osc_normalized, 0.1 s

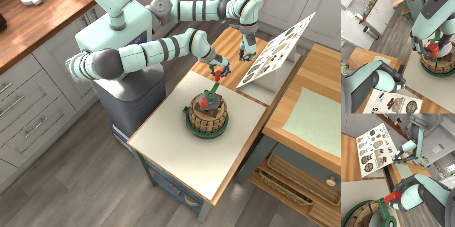R 509 104 299, 1 0 -100, 79 62 1, 18, tips 13 24 104, 21 54 105, 5 55 105. L 542 218 315, -24 9 -97, -90 35 26, 0, tips 13 -35 104, 20 -42 105, 5 -42 105. Base. Camera 793 -448 1016, -37 35 -86, 75 65 -6

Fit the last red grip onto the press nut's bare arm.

[0.000, 0.000, 0.000, 0.000, 0.000, 0.000, 0.90, 0.000, 0.000, 0.000, 0.000, 0.000, 0.000, 0.000, 0.000, 0.000, 0.003, -0.003, -0.001, 0.000, 0.000, 0.000, 1.00, 0.000, 0.000, 0.000, 0.000, 0.000, 0.000, 0.000, 0.000, 0.000, 0.000, 0.000, 0.000]
